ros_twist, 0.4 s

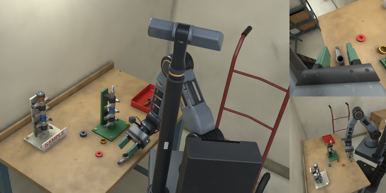R 179 302 66, -61 67 -42, 74 67 -1, 48. Base. Camera -984 293 1202, 81 -4 -59, 2 -100 8

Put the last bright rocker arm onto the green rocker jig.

twist: {linear: {x: 0.001, y: 0.000, z: -0.082}, angular: {x: 0.00, y: 0.00, z: 0.00}}
gripper: {position: 0.048}
cmd_vel: {linear: {x: 0.000, y: 0.000}, angular: {z: 0.000}}
